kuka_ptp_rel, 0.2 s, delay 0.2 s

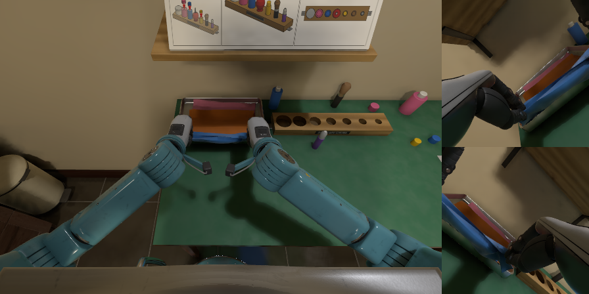R joints 22 21 -50 115 -24 -73 57, 486 -90 861, 38 0 -92, 92 -1 38, 0, tips 15 42 123, 22 46 124, 8 51 125. L joints 20 20 -46 115 -22 -70 53, 492 96 862, 39 -1 -92, -92 1 -39, 0, tips 15 -35 124, 21 -48 125, 8 -48 124. Torso joints 319. Base. Head 0 57. Camera 134 0 1361, 54 0 -84, 0 -100 0

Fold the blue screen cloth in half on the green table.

R: PTP_REL {A1 -2.78, A2 0.66, A3 -0.83, A4 0.70, A5 -2.80, A6 0.76, A7 1.61}
L: PTP_REL {A1 -2.94, A2 0.63, A3 -1.00, A4 0.63, A5 -3.50, A6 1.17, A7 1.60}
